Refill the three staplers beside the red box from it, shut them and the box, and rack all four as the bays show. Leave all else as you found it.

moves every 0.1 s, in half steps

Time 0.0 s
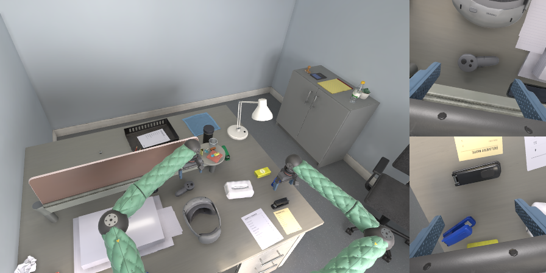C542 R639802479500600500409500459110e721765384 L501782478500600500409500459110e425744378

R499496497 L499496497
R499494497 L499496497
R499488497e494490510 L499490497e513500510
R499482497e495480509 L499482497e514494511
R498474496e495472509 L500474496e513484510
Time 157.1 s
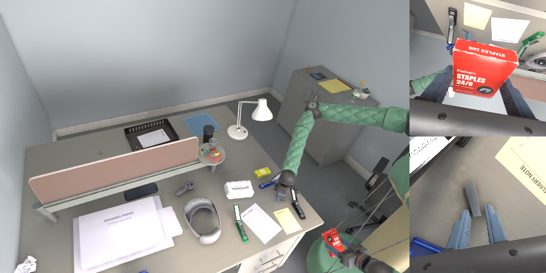C542 R640833478500600500470500405023e698732581 L665770381468553579408500462070e756694245

hold
hold
R502498501500500500486
hold
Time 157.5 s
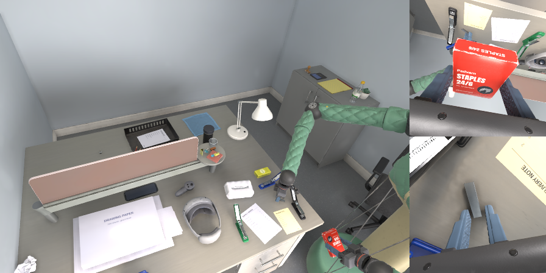C542 R640834478500600500470500405020e698732581 L665770381468553579408500462070e755694245

hold
hold
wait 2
R503490502
R500480500500498500500
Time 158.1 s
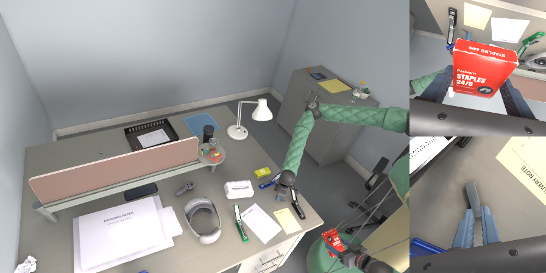C542 R640833478500600500470500405012e698732581 L665770381468553579408500462070e755694245

R492468490500488500500
R483462478500474500500
R467466461500456500500
R452472448500440500500e444480438
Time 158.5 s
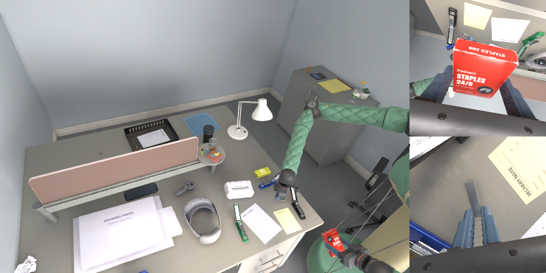C542 R637827475500600500484500401012e694728578 L665770381468553578408500462070e756694245

R445476436500428500500e439478428
R442476434502424501500e440480421
R444478434501424503500e445482422
R446478435499426502500
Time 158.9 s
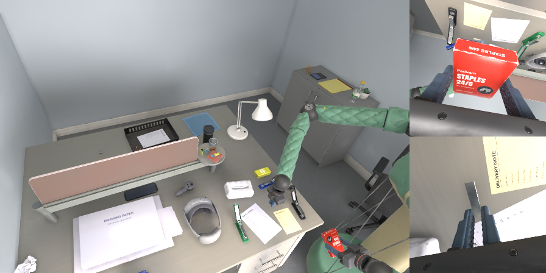C542 R623823459500600500543500410012e681723563 L665770380468553579408500462070e755694245

R443478435500424500500
R442476434500422500500
R442476434500424500500e458486411
R443478432499422502500e460486408
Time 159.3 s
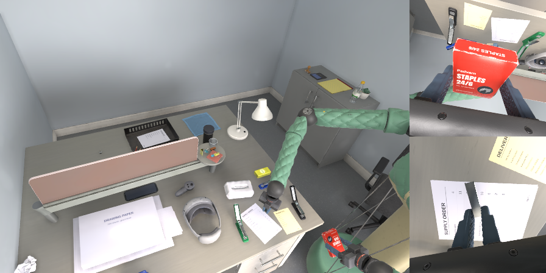C542 R610819445501600500585500447012e672720547 L665770381468553579408500462070e755694245

R443476432499422502500e464490405
R445478436500424500500e470496407
R449480438500428500500e474498407
R451480442499432502500e478500409
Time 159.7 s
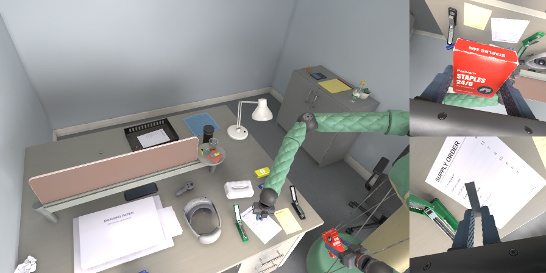C542 R598815430501600500600499502012e666717529 L665770380468553579408500462070e755694245

R462482458499450502500
R479488478501470503500
R492492490501484503500
hold
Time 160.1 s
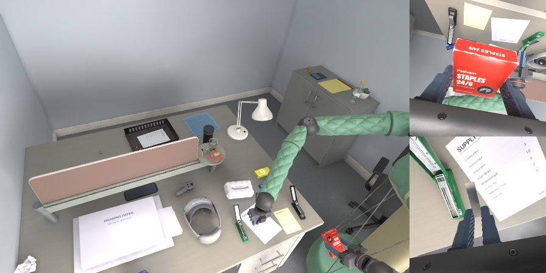C542 R592812423500600500596500528012e664716520 L665770380468553579408500462070e755694245

hold
hold
R491504495492502502500
R478512487482502506500
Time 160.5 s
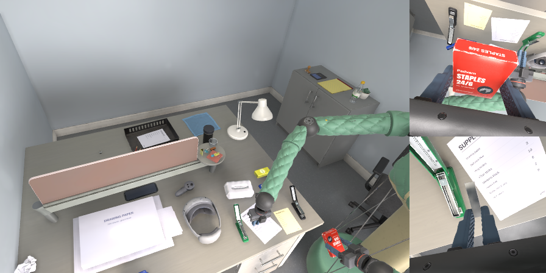C542 R591813422499600498596501528012e664716520 L665770380468553579408500462070e755694245

R462520477470500510500
R454522472463500515500
R456524476464502513500
R466522479472502511500e515548483
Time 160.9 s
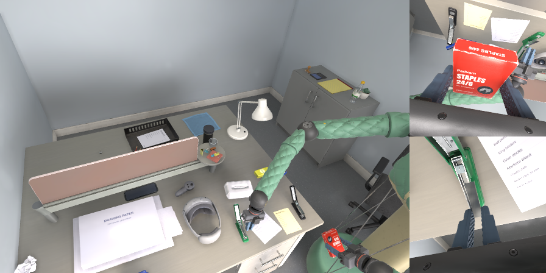C542 R582818417491597475595515526012e667726522 L665770380468553579408500462070e755694245

R481520489483502508500e508532479
R496516495
R502510501
R503506502
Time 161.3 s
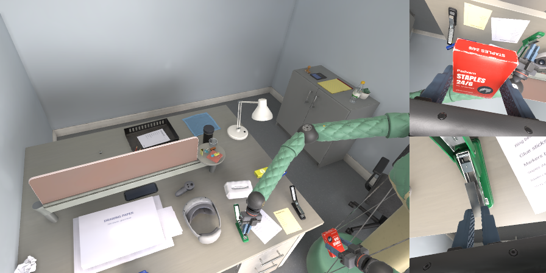C542 R579822415488594468595520523012e668730521 L665770380468553579408500462070e756694245

R505504503499498497500
R506502501500498496500
R506500501502498492500
R505498503505498489500
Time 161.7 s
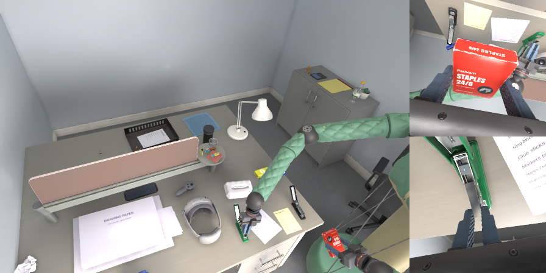C542 R580824415491595469595517525012e668731520 L665770381468553579408500462070e755694245

R505498503504496486500
R503496502504496486500
R502498501506496487500
R503498499507496488500
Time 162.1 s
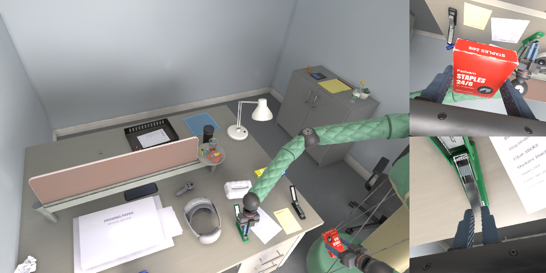C542 R580824415502596472596506528012e667731514 L665770380468553579408500462070e755694245

R503498502509498494500
R502498501508498498500
R502500501509498501500
R502500501509500501500
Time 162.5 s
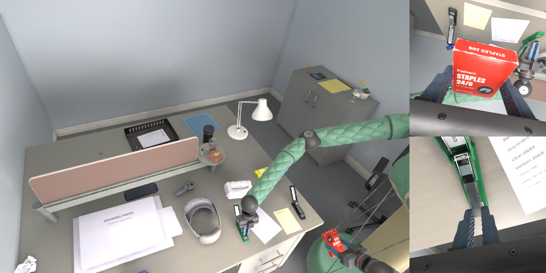C542 R580825415506597478595501530012e666730509 L665770380468553579408500462070e755694245

R502502501511500502500
R502502501512500503500
R503502499511500505500
R502500501511500505500
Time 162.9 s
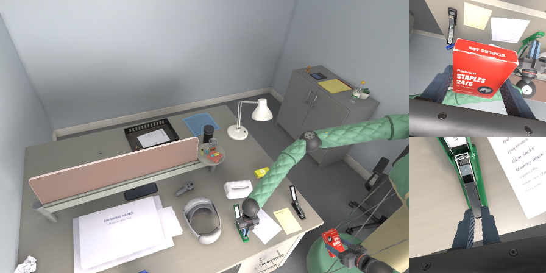C542 R580826415504599487595500530012e666729505 L665770380468553579408500462070e755694245

R503498502510500503500
R504498500506500501510
R502498501502500501507
hold
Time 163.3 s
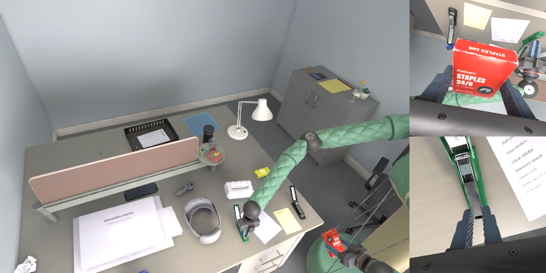C542 R580826415503600491595500530023e665728503 L665770380468553579408500462070e755694245

hold
R503496502
hold
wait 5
R503494502
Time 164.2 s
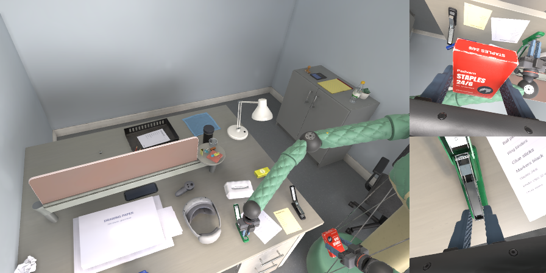C542 R580826415503600491595500530019e665728503 L665770380468553579408500462070e755694245

hold
hold
hold
R503486499e498496473
R503472502502500501500
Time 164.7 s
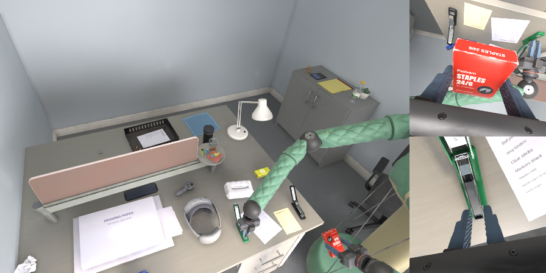C542 R580826415503600491595500530019e665727503 L665770380468553579408500462070e755694245

R499450513
R495430527504500500500
R487414544508500502500
R486412554510500503528e485448517
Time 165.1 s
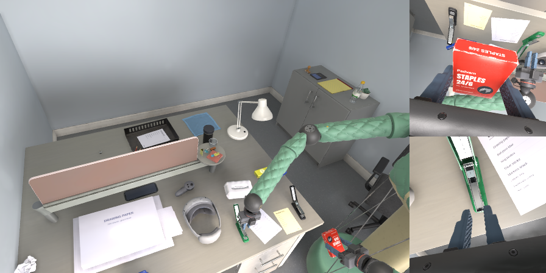C542 R579814418502600494595500530019e663718510 L665770380468553579408500462070e755694245

R487428548510500503500
R493452531506500501500
R498476515
hold
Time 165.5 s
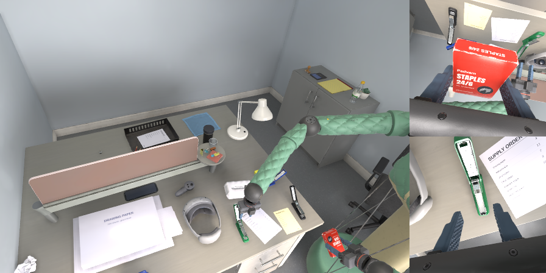C542 R576801427500600500595500530047e662710515 L665770380468553579408500462070e755694245

hold
hold
hold
hold
hold
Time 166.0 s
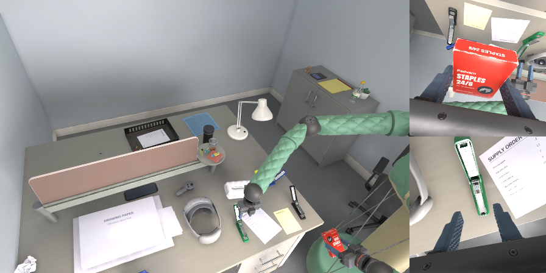C542 R576801427500600500595500530047e662710515 L665770380468553579408500462070e755694245

hold
R502496501 L503496507
hold
hold
hold
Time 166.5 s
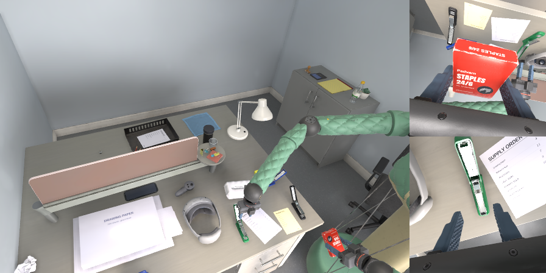C542 R576801427500600500595500530047e662710515 L665770381468553579408500462070e755694245

R496496526500500500460
R489496549500500500460
R478498578500500500460
R472502596500498500477e508506526
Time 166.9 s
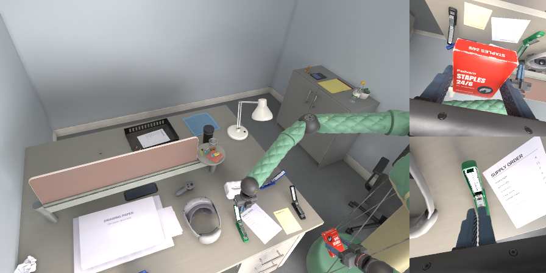C542 R572802439500600500595500530005e663711521 L665770381468553579408500462070e755694245

R470508608e506508525
R471518602e507516516
R479544576
R485566556
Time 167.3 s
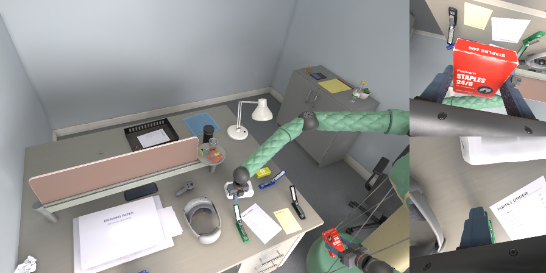C542 R566807457500600500595500530000e665713529 L665769381468553578408500462070e755694245

R496574521
R505568496
R511526478
R513484471e492498467
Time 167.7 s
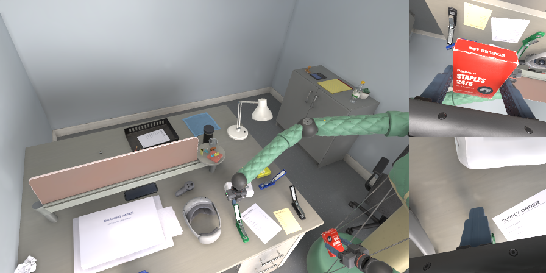C542 R567820457500600500595500530000e666721525 L665770381468553579408500462070e755694245

R514458466
R515452464
R517456457
R518458448
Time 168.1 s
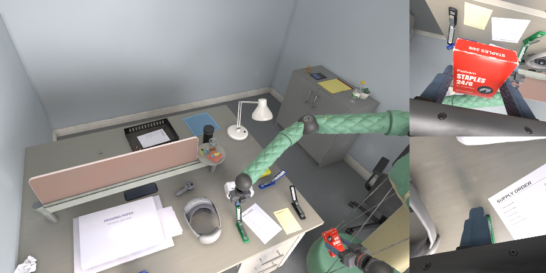C542 R569811448500600500595500530000e664716524 L665769381468553579408500462070e755694245

R522464436
R525474428e489494444
R530492420
R531510418
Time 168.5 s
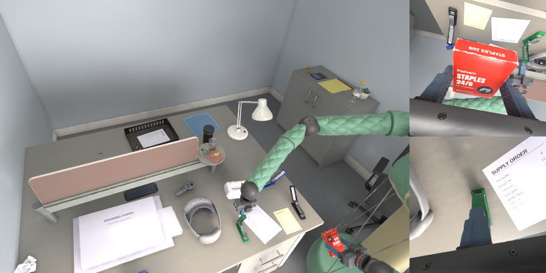C542 R575808432500600500595500530000e663713517 L665770381468553579408500462070e755694245

R529530422
R524540430
R522542441e505534423
R520538451e505530430
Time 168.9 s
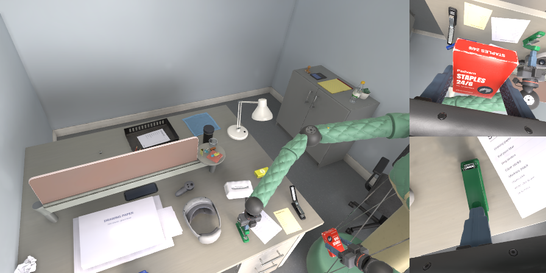C542 R579816417500600500595500531000e663719505 L665770381468553579408500462070e755694245

R515532467e508530441
R511526478
R504516493
R504514498
